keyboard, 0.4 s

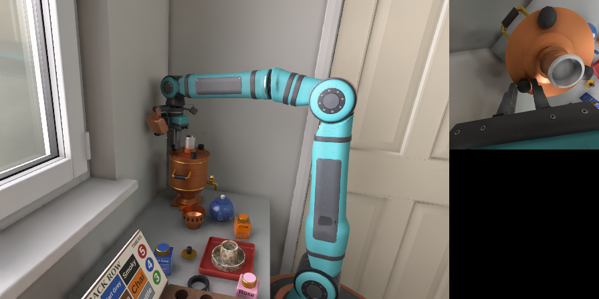R -175 314 1007, 0 100 0, 77 0 -64, 28. Camera 558, 2 30 95, 100 -8 0

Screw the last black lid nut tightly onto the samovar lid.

> w1 q2 z11
